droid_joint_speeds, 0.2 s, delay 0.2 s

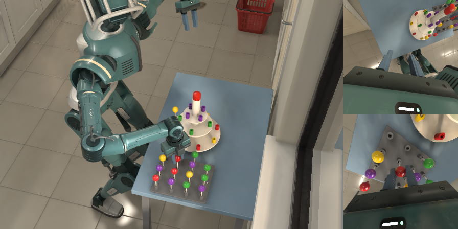R joints 74 63 -78 110 -97 83 -96, 440 -274 97, 7 10 -99, 61 78 12, 26. L joints 114 83 -65 133 -59 97 -144, 294 259 353, 31 -29 -91, -42 -90 15, 44. Torso joints 333. Base. Camera 821 -1385 1577, -24 65 -72, 93 36 2

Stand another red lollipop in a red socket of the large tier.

[0.16, -0.06, 0.12, 0.53, 0.11, 0.26, 0.78, 0.99, 0.00, 0.00, 0.00, 0.00, 0.00, 0.00, 0.00, 0.60, 0.000, 0.000, 0.000, 0.00]
